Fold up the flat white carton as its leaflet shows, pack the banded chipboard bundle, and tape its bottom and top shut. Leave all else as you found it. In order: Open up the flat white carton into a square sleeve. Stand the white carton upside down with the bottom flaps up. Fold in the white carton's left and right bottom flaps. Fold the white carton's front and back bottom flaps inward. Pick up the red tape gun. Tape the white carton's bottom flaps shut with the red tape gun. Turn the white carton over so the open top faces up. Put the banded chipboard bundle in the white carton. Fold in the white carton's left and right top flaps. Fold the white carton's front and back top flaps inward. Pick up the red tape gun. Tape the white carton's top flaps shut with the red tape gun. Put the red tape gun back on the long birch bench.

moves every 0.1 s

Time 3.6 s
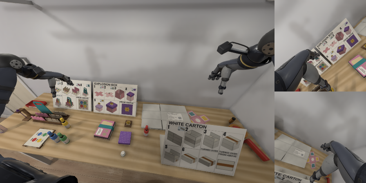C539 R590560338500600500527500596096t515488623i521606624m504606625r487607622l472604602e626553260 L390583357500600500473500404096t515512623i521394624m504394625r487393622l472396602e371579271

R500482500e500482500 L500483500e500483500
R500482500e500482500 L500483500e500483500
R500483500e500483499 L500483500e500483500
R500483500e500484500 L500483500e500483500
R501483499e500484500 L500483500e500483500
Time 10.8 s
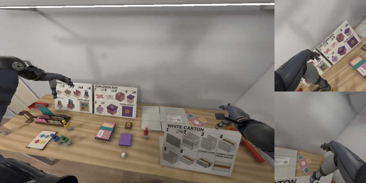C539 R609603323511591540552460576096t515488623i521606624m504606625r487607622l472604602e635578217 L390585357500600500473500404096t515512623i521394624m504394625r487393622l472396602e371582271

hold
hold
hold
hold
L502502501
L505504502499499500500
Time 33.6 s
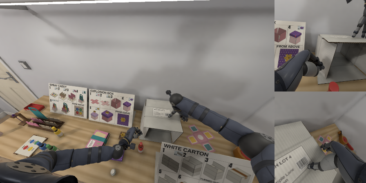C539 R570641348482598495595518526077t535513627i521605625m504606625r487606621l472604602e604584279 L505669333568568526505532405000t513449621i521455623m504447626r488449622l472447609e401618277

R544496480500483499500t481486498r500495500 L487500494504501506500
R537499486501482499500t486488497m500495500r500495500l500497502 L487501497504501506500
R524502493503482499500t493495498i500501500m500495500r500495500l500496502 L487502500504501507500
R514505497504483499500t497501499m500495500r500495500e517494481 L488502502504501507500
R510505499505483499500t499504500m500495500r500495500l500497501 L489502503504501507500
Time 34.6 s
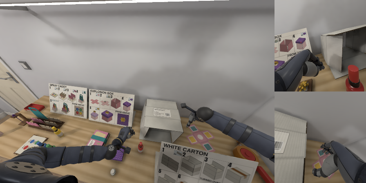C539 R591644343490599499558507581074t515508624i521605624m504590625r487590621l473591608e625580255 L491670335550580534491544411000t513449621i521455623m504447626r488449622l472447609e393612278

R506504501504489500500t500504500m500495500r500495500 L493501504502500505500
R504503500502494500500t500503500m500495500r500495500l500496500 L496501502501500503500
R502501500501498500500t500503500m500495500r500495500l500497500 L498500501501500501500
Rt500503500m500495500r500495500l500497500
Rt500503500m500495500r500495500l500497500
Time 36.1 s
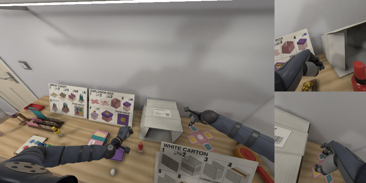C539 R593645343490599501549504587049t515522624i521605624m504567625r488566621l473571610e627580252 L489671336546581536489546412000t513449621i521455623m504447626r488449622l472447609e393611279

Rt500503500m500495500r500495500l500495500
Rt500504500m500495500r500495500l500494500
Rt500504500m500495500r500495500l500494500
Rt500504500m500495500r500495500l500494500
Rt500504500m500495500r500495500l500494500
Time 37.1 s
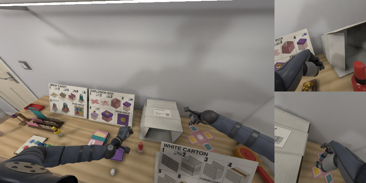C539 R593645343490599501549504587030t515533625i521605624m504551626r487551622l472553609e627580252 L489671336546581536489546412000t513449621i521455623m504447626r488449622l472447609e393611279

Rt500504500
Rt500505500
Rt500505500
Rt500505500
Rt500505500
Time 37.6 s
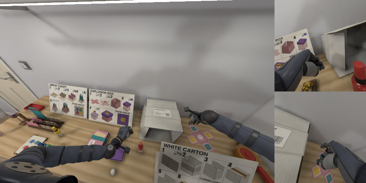C539 R593645343490599501549504587024t515539625i521605624m504551626r488551622l472553609e627580252 L489671336546581536489546412000t513449621i521455623m504447626r488449622l472447609e393611279

Rt501509496i500491502m500497498r500518500l500518501
Rt502522490i500483503m500494496l500519500
Rt499500500i500494500m499500500r500496500l501497500
Ri500499499m500501501r500495500l501493499
Rt498490505i500501499r500493499l501494500
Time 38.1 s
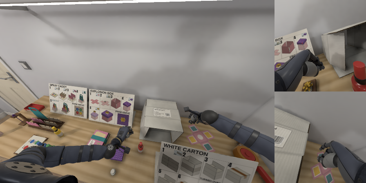C539 R593645343490599501549504587008t516549622i521595626m504549625r487557622l472559610e627580252 L489671336546581536489546412000t513449621i521455623m504447626r488449622l472447609e393611279

Ri500497499r500494499l501494500
Rt499497501i500496500r500495500l500495500
Ri500496500r500495500l500494500
Ri500494500
Rl500499500
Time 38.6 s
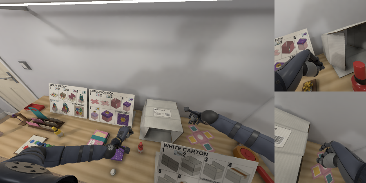C539 R593645343490599501549504587010t516545624i521590625m504550625r487552622l472553610e627580252 L489671336546581536489546412000t513449621i521455623m504447626r488449622l472447609e393611279

Ri500495500
Ri500495500
Ri500495500
Ri500495500
Ri500495500
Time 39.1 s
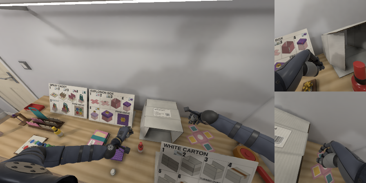C539 R593645343490599501549504587006t516544624i521581625m504550625r487551622l472553609e627580252 L489671336546581536489546412000t513449621i521455623m504447626r488449622l472447609e393611279

Ri500495500
Ri500495500
Ri500495500
Ri500495500
Rt499483500i500491500m500519502r501511500l500516500
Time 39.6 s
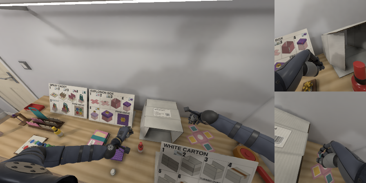C539 R593645343490599501549504587002t516544624i521573625m504550625r487551622l472553609e627580252 L489671336546581536489546412000t513449621i521455623m504447626r488449622l472447609e393611279

Rt499478500i500501500m500520500r500523501l500522500
Rt499470500i500512500m500527500r500526500l500526500
Rt500471500i500522500m500523499r500526500l500523499
Rt500471500i500525500m500525500r500526499l499524496
Rt500475498i500522499m500527499r500525500l500521493
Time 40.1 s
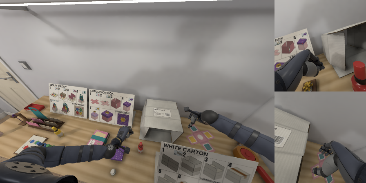C539 R593645343490599501549504587069t515505625i521590626m504587626r487587622l471589609e627580252 L489671336546581536489546412000t513449621i521455623m504447626r488449622l472447609e393611279

Rt500483498r500519499l501514494
Ri500507499l501507496
Ri500503499
hold
hold
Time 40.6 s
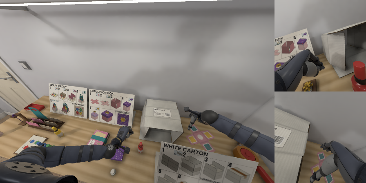C539 R593645343490599501549504587096t515488623i521605624m504606625r487606621l472602604e627580252 L489671336546581536489546412000t513449621i521455623m504447626r488449622l472447609e393611279

hold
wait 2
Rt500505501i500490501m500495500r500494500l500495503
hold
Rt500508501m500495500r500494500l500495502
Rt500507500i500494500m500495500r500494500l500495502
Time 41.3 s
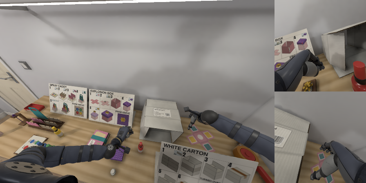C539 R593645343490599501549504587088t515495624i521595625m504601625r487600621l473594607e627580252 L489671336546581536489546412000t513449621i521455623m504447626r488449622l472447609e393611279

Rt500506500i500494500m500495500r500494500l500495502
Rt500505500i500494500m500495500r500494500l499494501
Rt500506500i500494500m500495500r500494500l499495500
Rt500506500i500494500m500495500r500494500l500497500
Rt500506500i500494500m500495500r500494500
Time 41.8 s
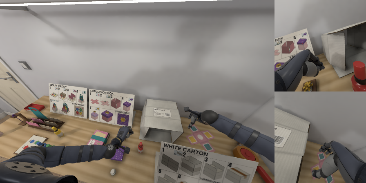C539 R593645343490599501549504587070t515504624i521585625m504592625r487590621l473585609e627580252 L489671336546581536489546412000t513449621i521455623m504447626r488449622l472447609e393611279

Rt500506500i500494500m500495500r500494500l500497500
Rt500505500i500495500m500495500r500494500l500496500
Rt500505500i500495500m500495500r500495500l500496500
Rt500505500i501495500m500495500r500495500l500497500
Rt500505500i501495500m500495500r500495500l500496500
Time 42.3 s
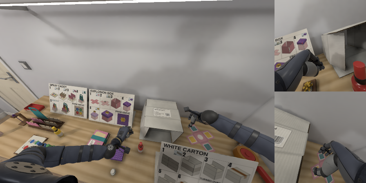C539 R593645343490599501549504587055t515511624i521578625m504585625r487582621l473581609e627580252 L489671336546581536489546412000t513449621i521455623m504447626r488449622l472447609e393611279

Rt500505500i500495500m500495500r500495500
Rt500504500i500496500m500495500r500495500l500497500
Rt500504500i500496500m500495500r500495500l500496500
Rt500504500i500496500m500495500r500495500
Rt500504500i500496500m500495500r500496500l500496500
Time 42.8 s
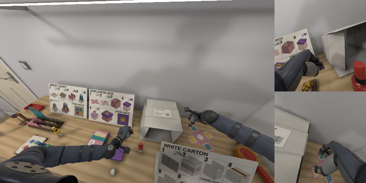C539 R593645343490599501549504587042t515518624i521571625m504578625r487574621l473575609e627580252 L489671336546581536489546412000t513449621i521455623m504447626r488449622l472447609e393611279

Rt500504500i500496500m500495500r500496500l500496500
Rt500504500i500496500m500495500r500496500l500496500
Rt500504500i500496500m500495500r500496500l500495500
Rt500504500i500496500m500495500r500496500l500495500
Rt500504500i500496500m500495500r500496500l500495500
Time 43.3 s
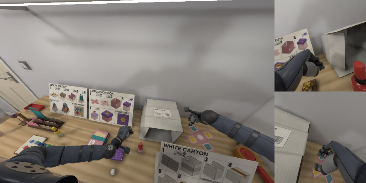C539 R593645343490599501549504587029t515523624i521565625m504570625r487568621l472568610e627580252 L489671336546581536489546412000t513449621i521455623m504447626r488449622l472447609e393611279

Rt500504500i500496500m500495500r500496500l500494500
Rt500504500i500496500m500495500r500496500l500494500
Rt500504500i500496500m500495500r500496500l500494500
Rt500504500i500496500m500495500r500496500l500494500
Rt499505500i500496500m500495500r500496500l500494500
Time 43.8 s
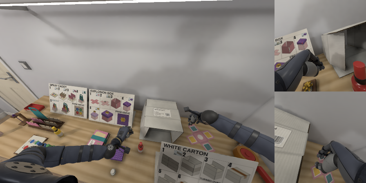C539 R593645343490599501549504587015t516530624i521558625m504561625r487561621l472558610e627580252 L489671336546581536489546412000t513449621i521455623m504447626r488449622l472447609e393611279

Rt499505500i500496500m500495500r500496500l500494500
Rt500505500i500496500m500495500r500496500
Rt500505500i500495500m500495500r500496500
Rt500505500i500495500m500495500r500496500
Rt500505500m500495500r500495500
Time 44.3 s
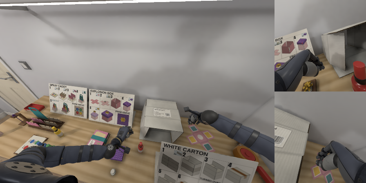C539 R593645343490599501549504587000t515537624i521551626m504553625r487555621l472553610e627580252 L489671336546581536489546412000t513449621i521455623m504447626r488449622l472447609e393611279

Rt500505500r500496500
Rt500505500r500497500
Rt501509497i499495498m500497499
Rt503522491i499488495m500494497
Rt504531484i498482492m500491496
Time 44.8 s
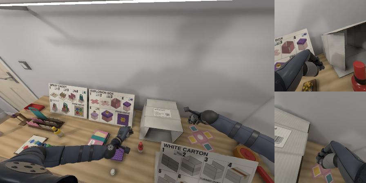C539 R593645343490599501549504587000t515543624i521551626m504550625r487551621l472553610e627580252 L489671336546581536489546412000t513449621i521455623m504447626r488449622l472447609e393611279

Rt505534481i498480490m501491495
R499504501500498501500t505529484i497481491 L503501504500499501500
R497510503499495503500t504523488i498484492m501494496 L508503511500498503500
R495518505499491506500t505526486i498481491m499493496 L515505520501497506500
R493525508499488508500t505526485 L521507528502495508500e530514518
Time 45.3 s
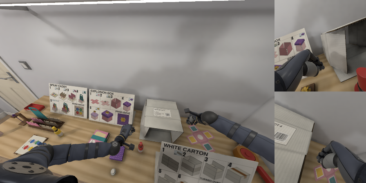C539 R591651345484599499540508591000t514547622i520552626m504549625r487551621l472553610e626581252 L493672343539583539489546412000t513449621i521455623m504447626r488449622l472447609e398614281

R489531509499487509500t505527484m500492495 L523508532501494509500
R483535508500489508500t505523488i499482492m501493496e489512511 L522509534501494509500
R480533505501493507500 L518509529501495507500
R481527502501496505500i499482492 L511507521501496505500
R487517500t505521489i500482492m501494497 L506504512500497503500
